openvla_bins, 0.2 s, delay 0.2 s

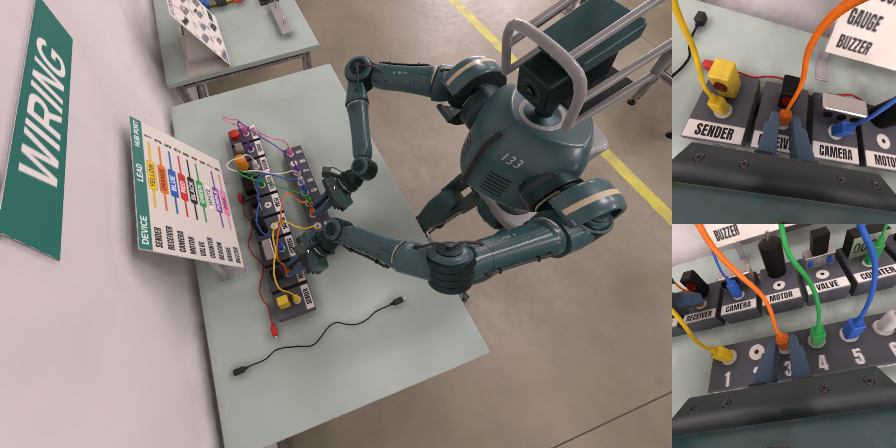R -64 -46 1032, -70 55 45, -35 -82 46, 15. L -130 131 939, -67 54 51, -33 -83 45, 15. Base. Camera 1740, -5 -47 -88

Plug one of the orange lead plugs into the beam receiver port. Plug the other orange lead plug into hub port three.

128 127 127 128 128 128 69 128 128 126 127 128 127 69 128 128 128
